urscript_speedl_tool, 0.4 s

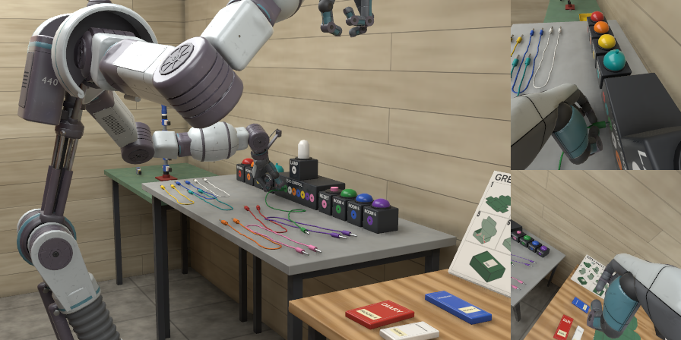R 193 -39 1394, 0 100 0, 89 0 46, 10, tips 24 37 133, 26 80 135, 9 54 93. L 86 517 2448, 57 81 -9, 50 -44 -75, 0, tips 24 -45 133, 28 -72 135, 8 -55 79. Base. Camera 553, 0 17 98, 100 1 0

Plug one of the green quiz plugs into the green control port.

speedl(in_tool([0.000, 0.000, 0.000, 0.00, 0.00, 0.00]), a=5) # right
rq_move(234) # right
set_thumb([0.000, 0.000, 0.000]) # right
set_index([0.000, 0.000, 0.000]) # right
set_middle([0.000, 0.000, 0.000]) # right
speedl(in_tool([0.042, 0.004, 0.022, 0.00, 0.00, 0.00]), a=5) # left
rq_move(255) # left
set_thumb([0.005, -0.025, -0.016]) # left
set_index([0.005, 0.026, -0.015]) # left
set_middle([0.000, 0.000, 0.000]) # left
set_base([0.000, 0.000, 0.000])
